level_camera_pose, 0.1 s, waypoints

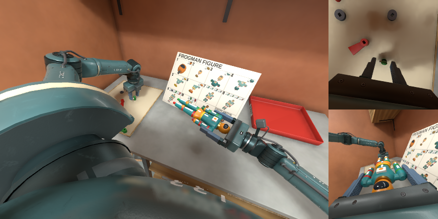R 179 372 323, -75 -5 66, 66 -1 75, 102. L -189 490 629, -16 98 13, 64 0 76, 41. Base. Head 47 44. Camera 528, 0 69 72, 100 0 0
R545593331425495566566499575102 L453623407484598513564500576041 B500500500 E500500

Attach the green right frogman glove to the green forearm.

R545593331425495565566499575092 L453626407484598513565501576041 E498499
